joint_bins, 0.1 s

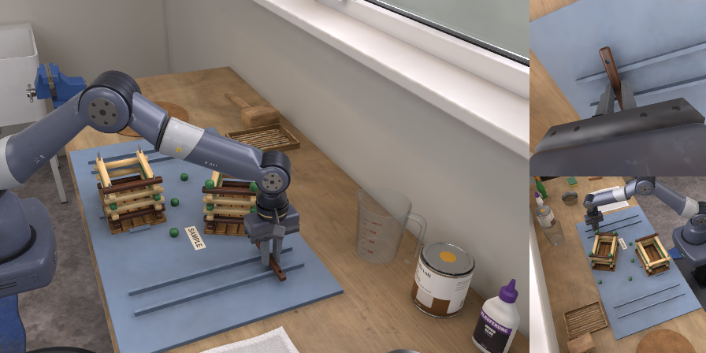R joints 28 63 45 0 71 -118, 618 -289 38, 1 0 -100, -100 -1 0, 15. Torso joints 531. Base. Camera 237 -1071 794, 36 77 -53, 91 -41 2

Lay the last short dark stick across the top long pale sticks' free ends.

128 127 128 128 129 128 0 128 128 128 128
